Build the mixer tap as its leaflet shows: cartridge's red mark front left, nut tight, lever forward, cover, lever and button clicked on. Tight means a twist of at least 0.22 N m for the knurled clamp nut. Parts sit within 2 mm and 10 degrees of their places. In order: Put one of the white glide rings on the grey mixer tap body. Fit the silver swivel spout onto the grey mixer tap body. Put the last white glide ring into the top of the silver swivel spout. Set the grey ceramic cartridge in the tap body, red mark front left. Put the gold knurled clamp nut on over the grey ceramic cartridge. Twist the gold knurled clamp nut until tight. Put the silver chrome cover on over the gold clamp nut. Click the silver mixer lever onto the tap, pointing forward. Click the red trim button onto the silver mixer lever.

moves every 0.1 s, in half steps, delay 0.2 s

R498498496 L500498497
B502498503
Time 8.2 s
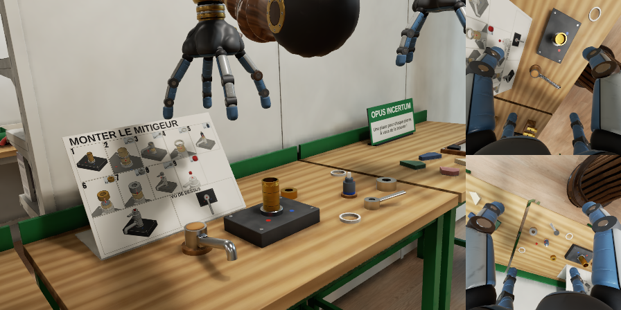C514 R627509513500600500404500472195t500390679i609500679m500609679r391500679e714441454 L490526473500600500596500529195t500610679i610500679m500390679r390500679e526488380

B508493511
L498500499 B516487522
B524481532
B531476540
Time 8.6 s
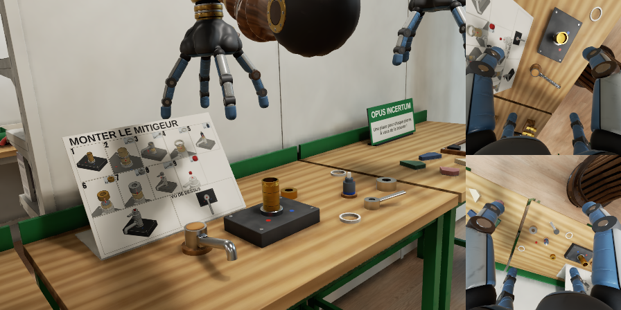C514 R624509515500600500405500469195t500390679i609500679m500609679r391500679e713441458 L488526472500600500595500531195t500610679i610500679m500390679r390500679e526488381

B536471548
B540468554
B543467557
B544467558
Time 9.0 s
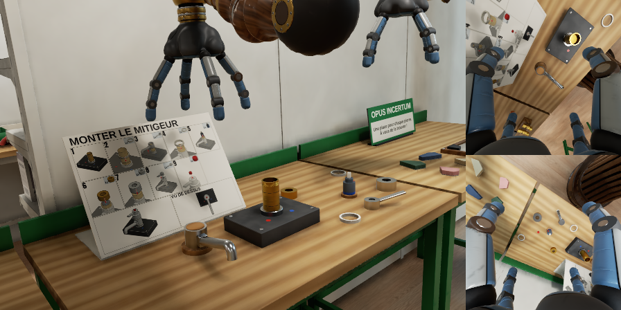C514 R605510538500600500411500455195t500390679i609500679m500609679r391500679e700441496 L477526475500600500589500545195t500610679i610500679m500390679r390500679e528488390

B543467558
B541468556
B538471551
B533474544
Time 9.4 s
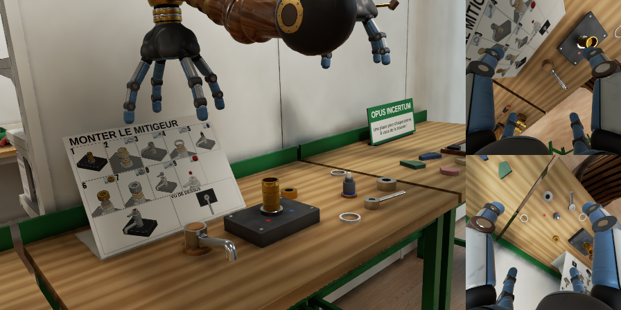C514 R579509558500600500420500440195t500390679i609500679m500609679r391500679e680441534 L464526473500600500580500560195t500610679i610500679m500390679r390500679e530488398

B526479535
B519485526
B511491515
hold
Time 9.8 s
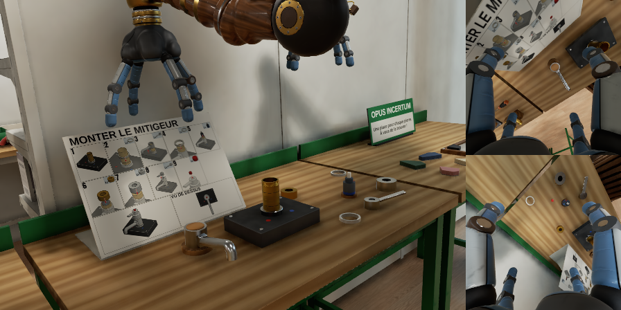C514 R560510569500600499427500431195t500390679i609500679m500609679r391500679e664441556 L455526472500600500573500569195t500610679i610500679m500390679r390500679e530488404

hold
hold
hold
L497502503
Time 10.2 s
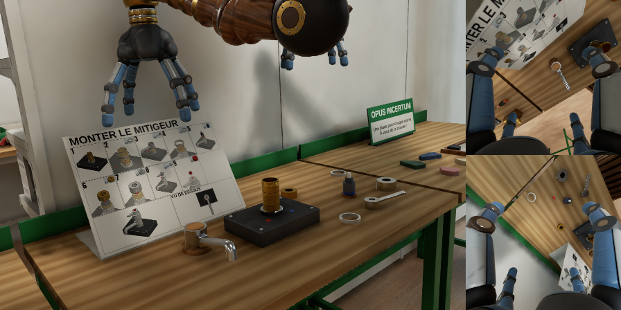C514 R559509569500600500428500431195t500390679i609500679m500609679r391500679e663441558 L455526470500600500572500570195t500610679i610500679m500390679r390500679e530488405

hold
hold
hold
hold
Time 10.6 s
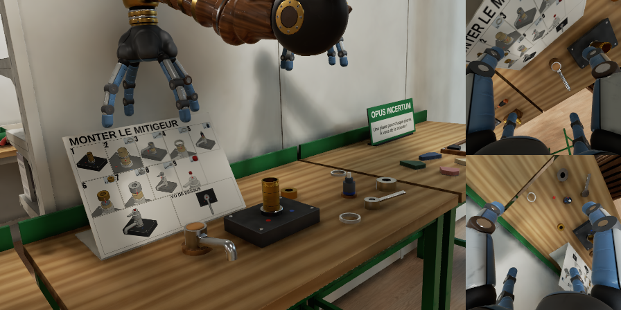C514 R559510570500600500428500431195t500390679i609500679m500609679r391500679e663441558 L455526471500600500572500569195t500610679i610500679m500390679r390500679e529488405

hold
Ri501500500r499500500
Ri508500497r492500497
Ri517500492r483500492
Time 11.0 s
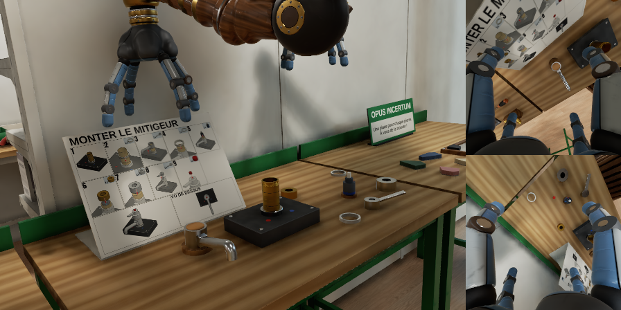C514 R559509569500600500428500431195t500390679i610500679m500609679r390500679e663441558 L455526471500600500572500570195t500610679i610500679m500390679r390500679e530488405

Ri523500488r477500488
Ri528500483r472500483
hold
Ri513500490r487500490
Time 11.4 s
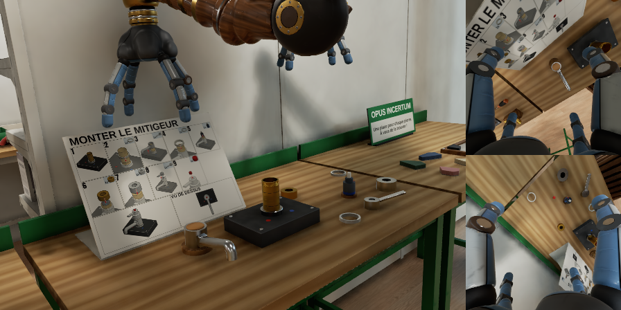C514 R559509570500600500428500431195t500390679i633500668m500609679r367500668e663441558 L455526471500600500572500570195t500610679i610500679m500390679r390500679e530488405

hold
hold
R501514480500502500500t500504500m500496500 L491512489t500496500i496500500m500504500r504500500
R504532461500504500500t500509500m500491500 L480526478t500490500i490500500m500510500r510500500
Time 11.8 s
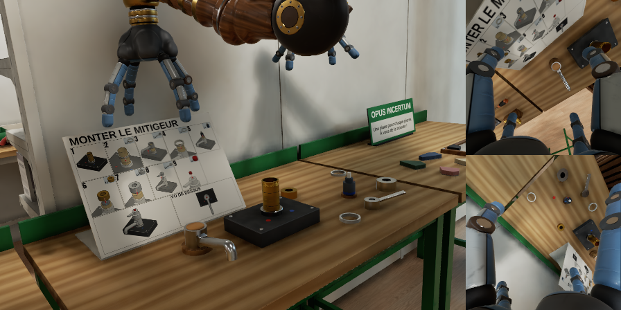C514 R559509569500600500428500431195t500390679i645500659m500609679r355500659e663441558 L455526471500600500572500570195t500610679i610500679m500390679r390500679e530488405

R505552441500506500500t500512500m500488500 L469542466t500488500i488500500m500512500r512500500
R504566427500510500500t500510500m500489500 L461552457t500490500i489500500m500511500r511500500
R506572421500510500500t500507500m500489500 L455560451t500493500i489500500m500511500r511500500
R507574420503510500500t500505500m500489500 L452562452t500495500i489500500m500511500r511500500
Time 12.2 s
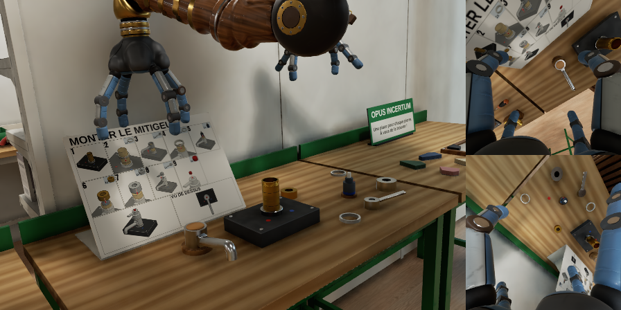C514 R560518560500600499425500434178t500401679i646500658m500599679r354500658e664446554 L450533466500600500572500569178t500599679i599500679m500401679r401500679e529488404

R507574420502510501500t500505500m500489500 L455558454t500495500i489500500m500511500r511500500
R507576420500510500500t500506500m500489500 L460550461t500494500i489500500m500511500r511500500
R509576421500508500500t500507500m500489500 L472534471t500493500i489500500m500511500r511500500
R507576423500508500500t500508500m500489500 L484520482t500492500i488500500m500512500r512500500
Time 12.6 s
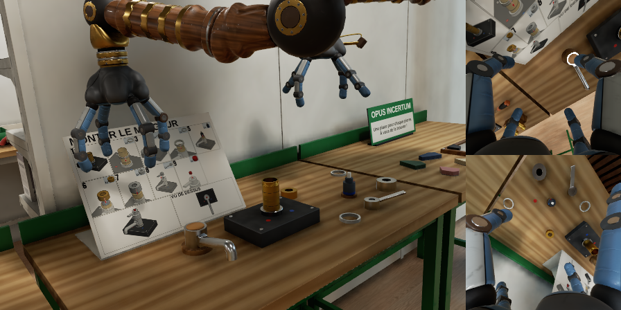C514 R562538541500600500419500441155t500409679i646500658m500584679r354500658e666460541 L439548455501600500572500569155t500590679i584500679m500416679r416500679e527488401

R509576424500510500500t500508500m500489500 L495508491t500491500i488500500m500512500r512500500
R509576424500510500500t500508500m500489500 Lt500491500i488500500m500512500r512500500
R507576423500508500500t500508500m500488500 L501498498t500491500i488500500m500512500r512500500
R509576424500508500500t500508500m500488500 Lt500491500i488500500m500512500r512500500
